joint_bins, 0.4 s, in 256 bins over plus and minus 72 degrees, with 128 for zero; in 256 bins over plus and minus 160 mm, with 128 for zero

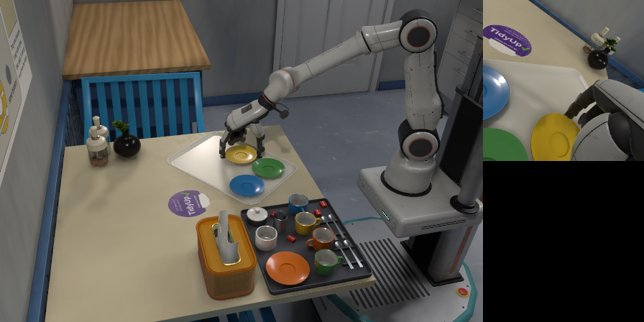R joints 25 8 117 20 24 -44, 601 -194 773, 1 0 -100, 99 -17 1, 71, tips 23 4 177, 21 129 178, 9 64 89, -14 61 79, -31 59 72. Torso joints 299. Base. Camera 950 1082 1655, -22 -79 -57, -97 25 3

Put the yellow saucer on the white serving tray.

128 128 128 128 128 128 140 127 104 128 128 150 128 128 128 128 128 128 128 128 128 128 128 128 128 128
